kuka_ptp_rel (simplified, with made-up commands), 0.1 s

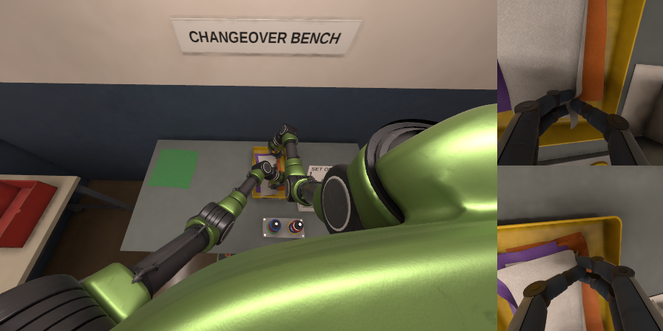R joints 24 18 65 29 -84 85, 535 -395 42, -7 -17 -98, -39 -90 19, 0, tips 0 0 139, 12 4 143, -12 1 143. L joints -54 30 41 55 -54 94, 347 -315 43, -8 -17 -98, -39 -90 19, 0, tips 0 -5 140, 12 -17 145, -12 -18 144. Torso joints 812. Base. Head -22 62. Camera 94 -27 949, 43 -17 -88, -37 -93 0

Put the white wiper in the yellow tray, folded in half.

R: SET_thumb({thumb_x 0.0, thumb_y 0.9, thumb_z 0.7})
L: PTP_REL {A1 -0.03, A2 -0.04, A3 0.12, A4 -0.05, A5 -0.02, A6 0.10}
